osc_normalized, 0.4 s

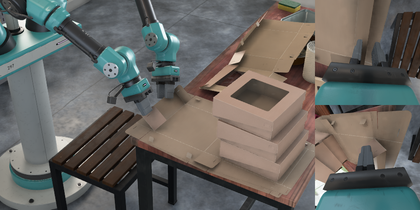R 835 -107 834, 52 3 -86, -85 -6 -52, 0. L 791 48 796, 36 -48 -80, -92 -6 -38, 26. Camera 1794 -1167 1835, -54 63 -57, 77 64 -2

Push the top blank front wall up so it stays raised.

[-0.005, 0.026, 0.008, 0.000, 0.000, 0.000, 1.00, 0.000, 0.001, 0.000, 0.000, 0.000, 0.000, 0.45]
